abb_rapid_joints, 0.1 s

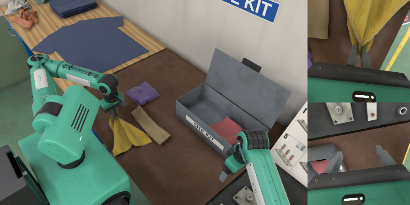R joints 101 62 -86 116 -75 93 -33, 495 -274 168, -1 14 -99, -100 2 1, 85. L joints 85 78 -85 142 89 -90 -27, 358 312 59, 1 0 -100, -100 1 -1, 11. Torso joints 510. Base. Camera -7 -480 1012, 43 55 -71, 78 -63 -2
T_ROB_R: MoveAbsJ [101.0,61.8,-86.3,116.5,-74.6,93.3,-32.7], vmax, fine, tool0;
T_ROB_R: g_MoveTo 84.8;
T_ROB_L: MoveAbsJ [85.5,77.9,-85.3,142.0,89.0,-90.4,-26.6], vmax, fine, tool0;
T_ROB_L: g_MoveTo 10.5;
Set_torso [509.6];
Set_base [0.0,0.0,0.0];

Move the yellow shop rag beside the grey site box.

T_ROB_L: MoveAbsJ [85.5,77.6,-85.3,142.0,89.0,-90.5,-26.3], vmax, fine, tool0;
T_ROB_L: g_MoveTo 6.7;
Set_base [-0.1,0.0,0.0];
